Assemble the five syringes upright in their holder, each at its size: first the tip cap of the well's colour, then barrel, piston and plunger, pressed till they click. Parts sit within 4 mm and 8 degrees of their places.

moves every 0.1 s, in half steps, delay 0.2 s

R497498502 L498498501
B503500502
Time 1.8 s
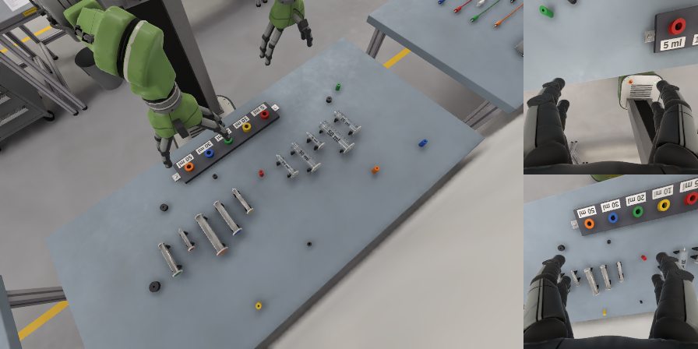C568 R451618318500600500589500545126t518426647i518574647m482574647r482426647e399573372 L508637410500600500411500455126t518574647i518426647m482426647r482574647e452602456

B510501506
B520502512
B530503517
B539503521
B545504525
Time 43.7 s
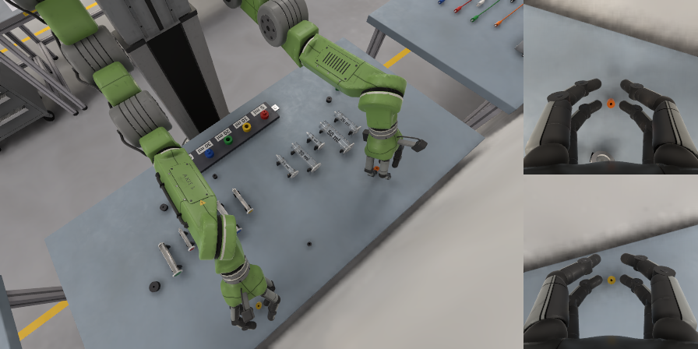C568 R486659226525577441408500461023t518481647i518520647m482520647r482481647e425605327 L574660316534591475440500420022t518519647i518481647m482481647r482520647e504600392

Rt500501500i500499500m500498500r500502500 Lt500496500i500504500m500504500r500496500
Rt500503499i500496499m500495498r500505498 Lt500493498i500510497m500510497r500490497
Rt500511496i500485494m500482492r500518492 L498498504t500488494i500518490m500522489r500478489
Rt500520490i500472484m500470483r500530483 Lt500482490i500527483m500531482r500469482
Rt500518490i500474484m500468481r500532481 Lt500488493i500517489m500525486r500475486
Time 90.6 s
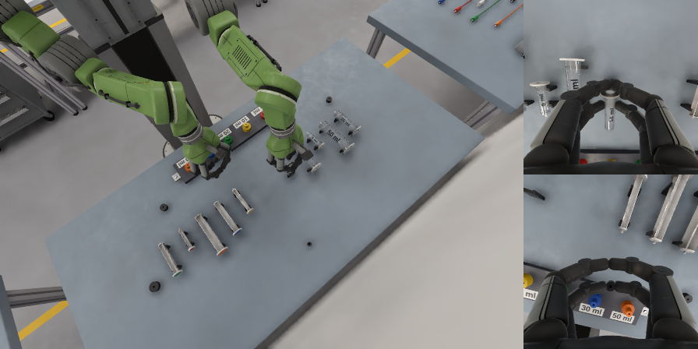C568 R456654318516598487447498415000t518492630i518504631m482512630r482486630e378599365 L506655321513598483421500438000t518507646i518494646m482484647r482514647e460592396

R507494512508484509500 L468486536470500478500
R506498510504490507500 L466484540469500477500
R502498508502494503500 L465480542469500477500
L464478545470500478500
L464478548471500476500
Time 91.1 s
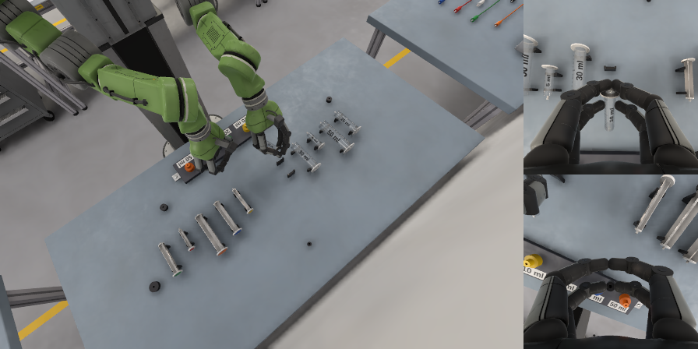C568 R458651321509599495461499408000t518491630i518504630m482512630r482486630e385594361 L499651329531587461421500438000t518507646i518494646m482484647r482514647e444604422

R500500500500500500500 L463478551471498476500
R500500500 L463480551469498477500
L462480549469500477500
L461480547469500477500
R498498501 L460482546469500477500
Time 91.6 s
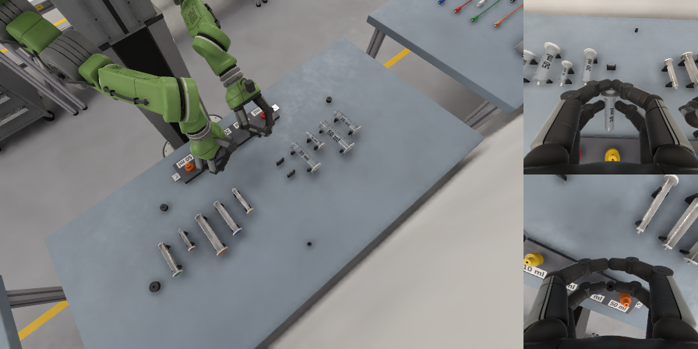C568 R458651321508600496462500407000t518491630i518504630m482512630r482486630e386594361 L489644342549562439422500438000t518507646i518494646m482484647r482514647e431607450

L461486543469500477500
Ri500498499 L460492538469502477500
Rt500501499 L461494536469502477500
L460498531469500477500
L463498527469500477500
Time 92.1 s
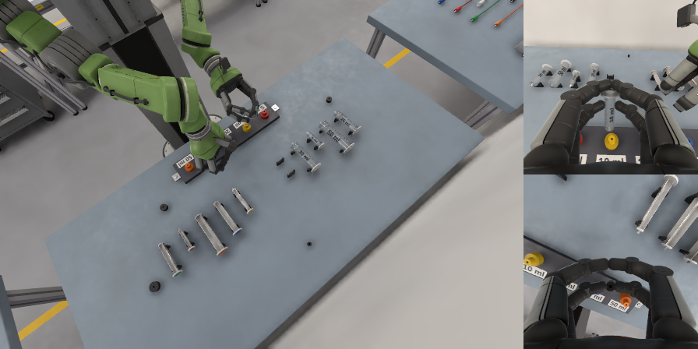C568 R458651321508600496462500407000t518491630i518504630m482512630r482486630e386594361 L480640352558536427422500438000t518507646i518494646m482484647r482514647e429606473

L471498522473502479500
L478502518478500483500
L488508515485500488500
L495510510490500492500
L499508505
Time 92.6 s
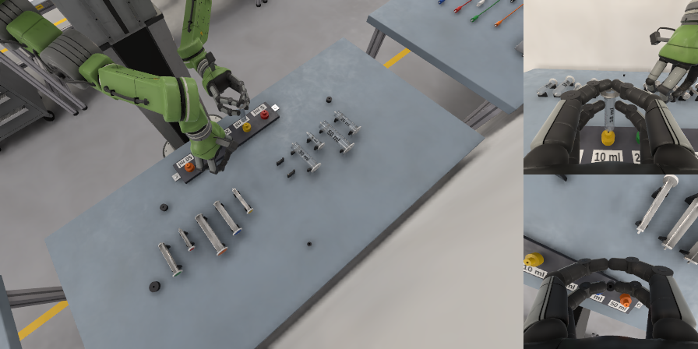C568 R458651321508600496462500407000t518491630i518504630m482512630r482486630e386594361 L473639359562506421421499438000t518507646i518494646m482484647r482514647e441608480

L499506503496500498500
hold
hold
hold
hold
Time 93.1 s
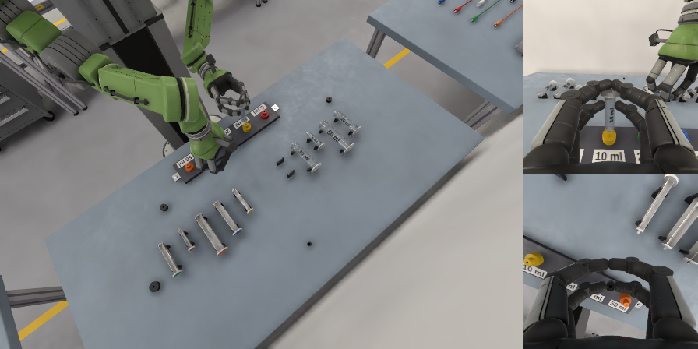C568 R458651321508600496462500407000t518491630i518504630m482512630r482486630e386594361 L472640361561500421421499439000t518507646i518494646m482484647r482514647e441609480

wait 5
L499502498
L501504495501500502500
L501506495
L501504497
L501504497
L501504497
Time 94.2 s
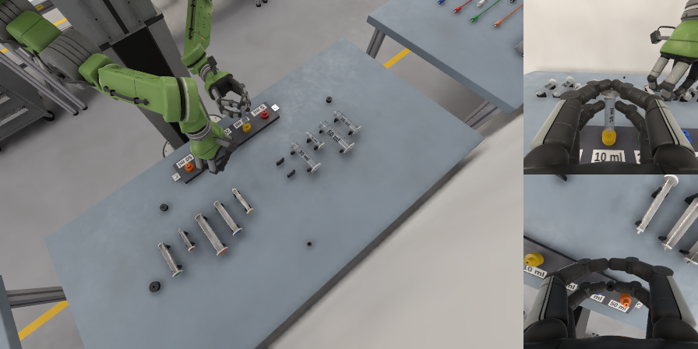C568 R458651321508600496462500407000t518491630i518504630m482512630r482486630e386594361 L473642360562501421421499438000t518507646i518494646m482484647r482514647e440609479

L501504497
L500504500
L498506501
Rt500502499 L497510502
L497516502
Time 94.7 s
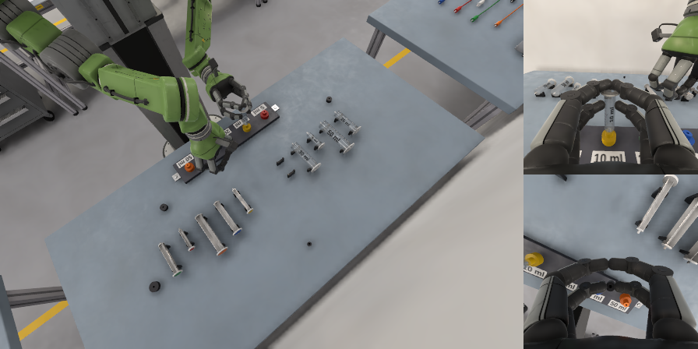C568 R458651321508600496462500407000t518491630i518504630m482512630r482486630e386594361 L474643359562500421421499438000t518507646i518494646m482484647r482514647e439610478

L498522504
L498524504t500489495i500515492m500518492r500482492
L498524504t500481489i500527483m500531484r500470484
Lt500477485i500532477m500536478r500464478
Lt499478486m500536479r500466479
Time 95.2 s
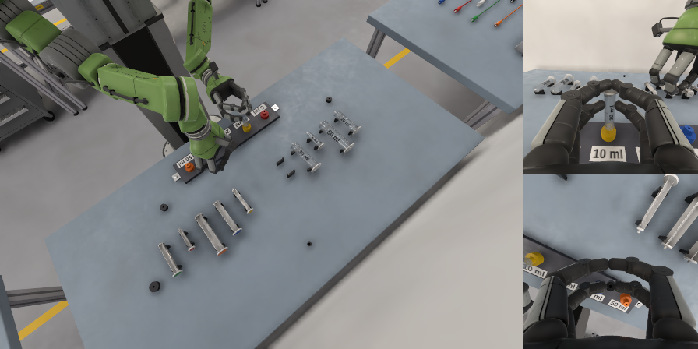C568 R458651322508600496462500407000t518491630i518504630m482512630r482486630e386594361 L473645359561499421421499439000t519506646i518495646m482485647r482513646e439611477

L500510504i500531479
L502506503
L501506502
hold
Rt500501499
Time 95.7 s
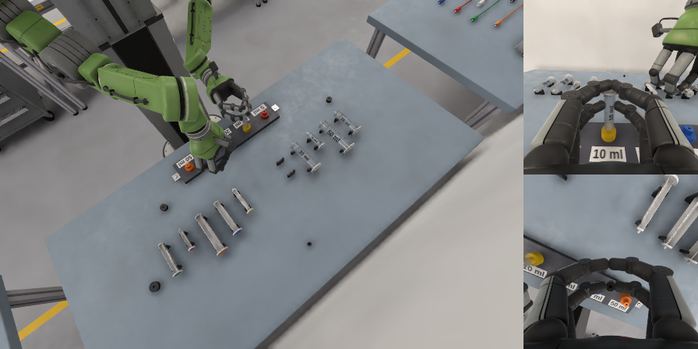C568 R458651322508600496462500407000t518491630i518504630m482512630r482486630e386594361 L473645359562500421421499438000t519505645i518496645m482485646r482512646e439611477

hold
Lt500479488m500535480r500467480
L497502502t500491494i500517489m500523488r500479489
L497500502500500500500t500515501i500488500m500497498r500506499
L498500501t500532502i500469502m500477500r500525501
L498500501i500467503m500473500r500529500
L497498502t500522500i500466501m500475500r500523501
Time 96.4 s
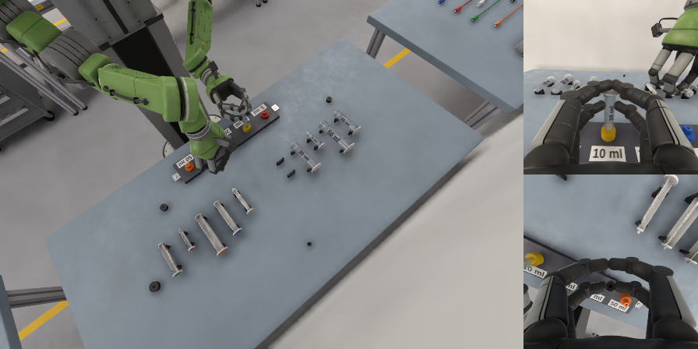C568 R458651321508600496462500407000t518491630i518504630m482512630r482486630e386594361 L473645359561500421421499439000t519507645i518496644m482485646r482513646e440611477

L493498504t500508500i500477499m500490500r500510500
L487498513t500503500i500493500m500499500r500502500
L479498520i500502500
L484492512508500505500
L496484498516500511500
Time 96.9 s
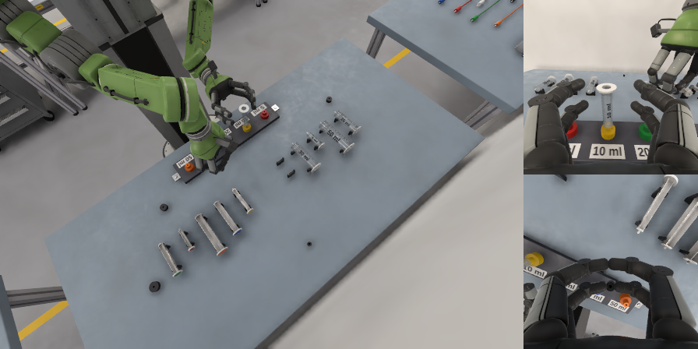C568 R458651321508600496462500407000t518491630i518504630m482512630r482486630e386594361 L472645360561500421421499439070t519540647i518455646m482458646r482540647e442610478

L520478471522500517500
L538474451525500518500
L539472448521500515500
L533476454516500514500
L532482460515502512500
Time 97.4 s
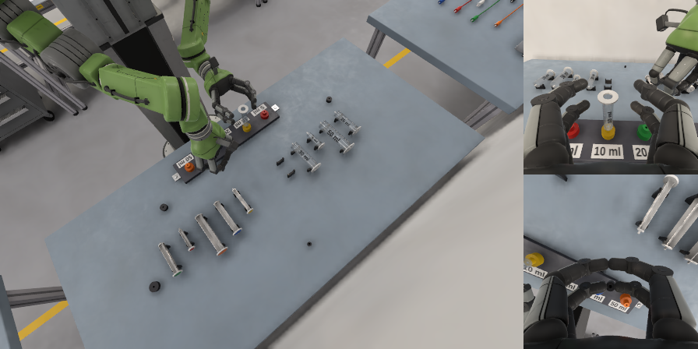C568 R458651322508600496462499407000t518491630i518504630m482512630r482486630e386594361 L475642357561519423422500438065t519540647i518459646m482459646r482540646e437608478

L533482459515502512500
L546480448521500515500
L558478438527500521500
L565480437529502524500
Ri500497499 L566484443531502523500
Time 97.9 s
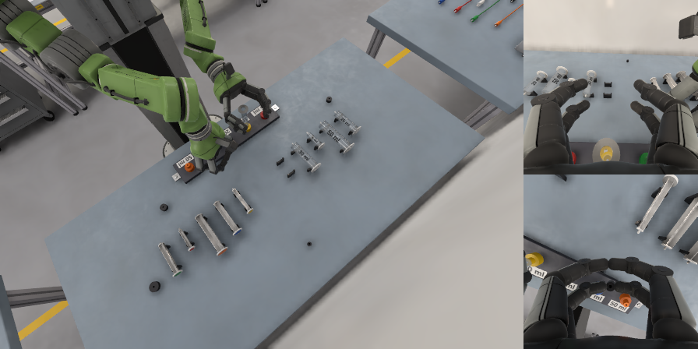C568 R458651321508600496462499407000t518491630i518504630m482512630r482486630e386594361 L485637344558537427422499438065t519540647i518459646m482459646r482540646e429608463

L567492457531502523500
R500498504 L570498469530502522500
R508492521t500502499 L572506484530500522500
R519486538i500498498 L575514496531500523500
R529478555 L577524511531500523500
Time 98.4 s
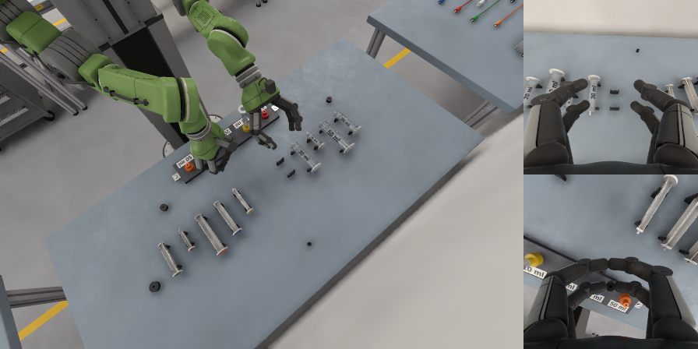C568 R458651321508600496462500407000t518491630i518504630m482512630r482486630e385594361 L504636330546566441421499439065t519540647i518459646m482459646r482540646e438606434

R536470567 L579532522530500522500
R538464570 L578534527530500522500
R539462572 L575534531530500522500
R539466572 L568532531530500522500
R538470573 L563528530530500522500
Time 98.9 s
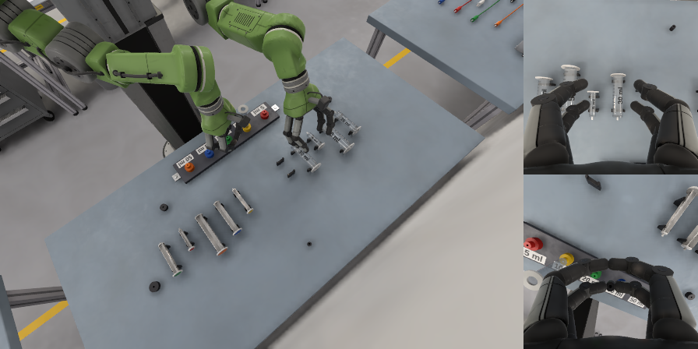C568 R466645336508600496462499407000t518491630i518504630m482512630r482486630e389592365 L525644334529588462421499439065t519540647i518459646m482459646r482540646e456599415

R531482563 L552520531530500522500
R526492550 L540512534529500520500
R517498536 L523506530525498518500
R510498524 L512506528520498514500
R504498514 L502508522515500509500
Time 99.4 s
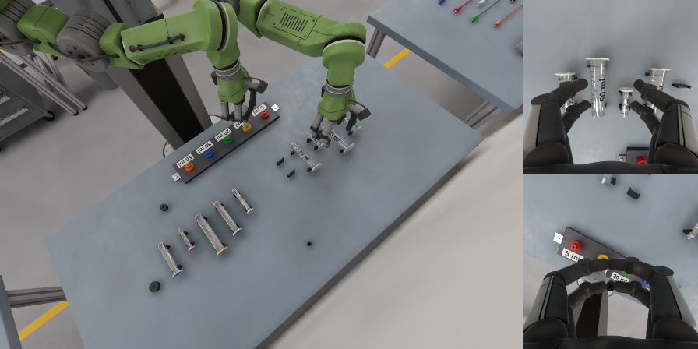C568 R476639353508600496462499407000t518491630i518504630m482512630r482486630e396589369 L540651343509599487421499439065t519540647i518459646m482459646r482540646e476587402

R500498507 L497508518510500505500
L496504512
L497502507503500501500
L498500504
R497498499
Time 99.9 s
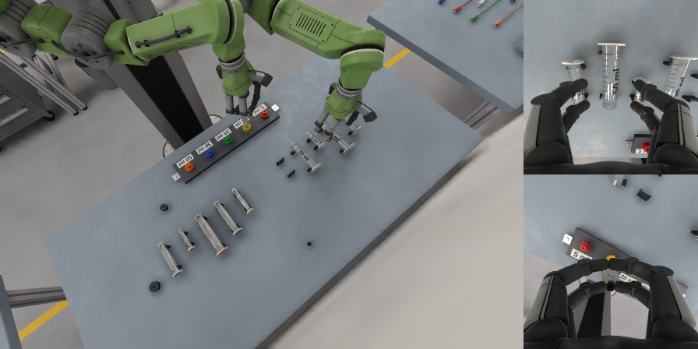C568 R478639357508600496462499407000t518491630i518504630m482512630r482486630e397589370 L542654348500600499421500438065t519540647i518459646m482459646r482540646e482582398

hold
hold
hold
hold
Ri500498499
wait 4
R496498500 L496496500
Rt500501500
hold
R497498499t500501499
L497498499
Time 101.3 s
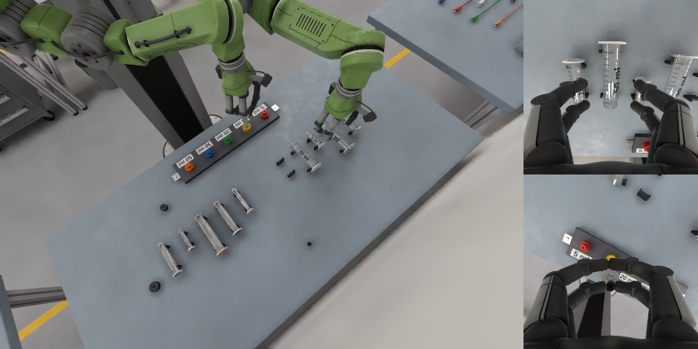C568 R478639357508600496462499407000t518491630i518504630m482512630r482486630e397589370 L542654349500600500421500438065t519540647i518459646m482459646r482540646e482581398

R497500499 L497502499t500497500i500503500m500503500r500497500
R502504499500498500500 L496516500t500492500i500509500m500509500r500492500
R503508498 L496532500t500488499i500512500m500512500r500488500
R502510499 L497536499t500488499i500512500m500512500r500488500
R500508500 L497530499t500488500i500512500m500512500r500488500
R500504500 L498520501t500498500i500503500m500503500r500496499
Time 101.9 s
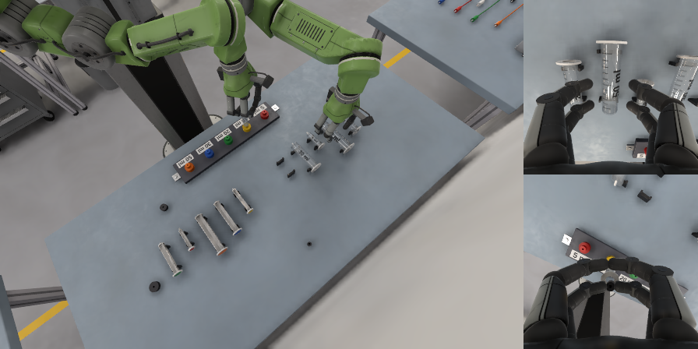C568 R479640356508600496463499407000t518491630i518504630m482512630r482486630e398589370 L542659349500600500421500438046t519531646i518468646m482468646r482531647e483583397

L497510502t500490497i500515496m500515496r500484495
R500502500 Lt500497500i500503500m500503500r500496500
R502502499501500497500 Lt500495499i500507498m500507498r500493499
R499500498495500489500 Lt500487496i500519493m500520493r500480493
R496498500492500479500 Lt500478490i500532484m500533484r500468484
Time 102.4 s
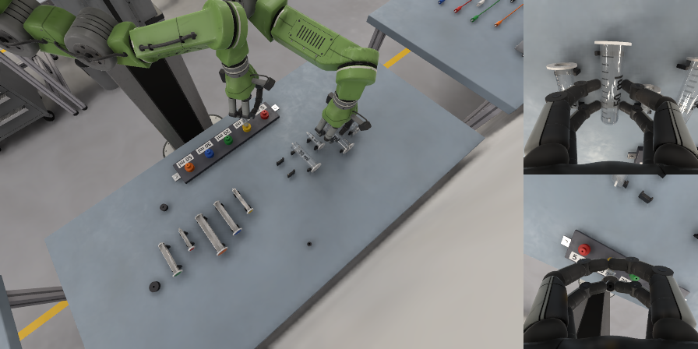C568 R480641356508600496463499407000t518491630i518504630m482512630r482486630e399589370 L542663349500600500421500438026t519521645i518479645m482478646r482521645e483584397

R492496502491500473500 Li500530486m500531486
R492496502491500473500 L496498500t500481491i500527488m500528487r500472486
R492496502490500476500 Lt500482492i500526489m500526488r500473488
R492496502492500479500 Lt500483493i500525489r500474488
R494498501494500487500 Lm500526489
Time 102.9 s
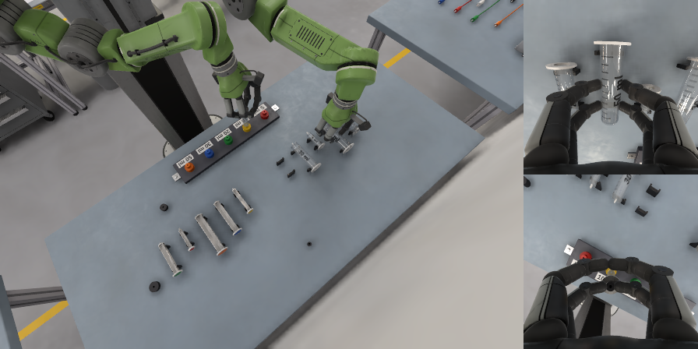C568 R480641356528595489463500407000t518491630i518504630m482512630r482486630e388596372 L542663349500600500421500438023t519520645i518480645m482480645r482519645e483584397

hold
hold
Rm500498499
Rt500495501i500505501m500503500r500498500
Rt500485503i500519502m500513501r500488501
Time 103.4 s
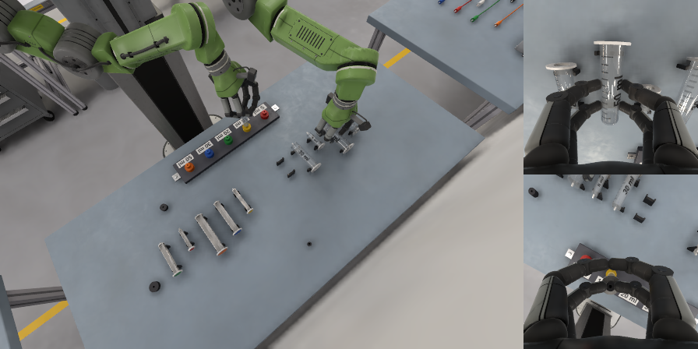C568 R480641356535593486463500407000t518491630i518504630m482512630r482486630e382599373 L542663348500600500421500438023t519520645i518480645m482480645r482519645e483584397

R496496500t500478501i500526501m500519501r500482501
Rt500482500i500523500m500517501
Rr500490500
R498500501t500497500r500496500
Ri500502500
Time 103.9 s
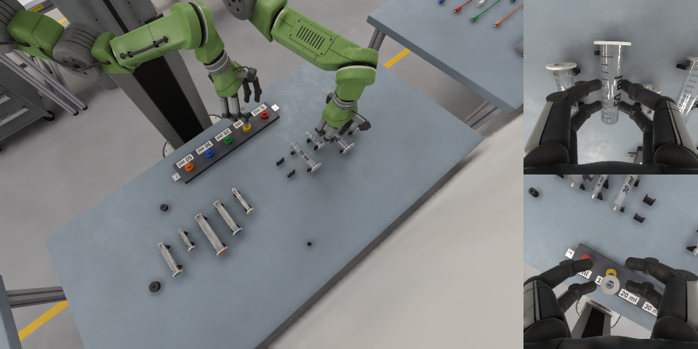C568 R479640356535593486463500407041t518470632i518527632m482528631r482471632e382599373 L542663348500600500421500438023t519520645i518480645m482480645r482519645e483584397

hold
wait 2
L497492502
R496494498 L496482500
R489482490499504498500 L486468497493502497500
R478472476499510498500 L469456491489502493500
